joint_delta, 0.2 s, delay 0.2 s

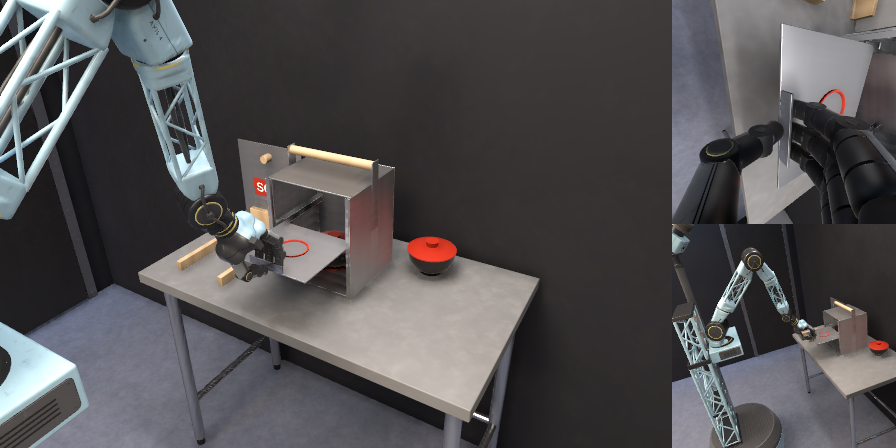R joints 16 36 18 130 25 -22 -27, 703 0 910, 58 -1 -82, 82 -5 58, 0, tips 0 -12 175, 30 11 178, 0 11 178, -30 12 178. Torso joints 542. Base. Camera -97 -707 1561, 75 47 -46, 52 -85 -2

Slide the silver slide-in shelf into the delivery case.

R484521483446510520486499t500523488i500485493m500485494r500485493 B500500500
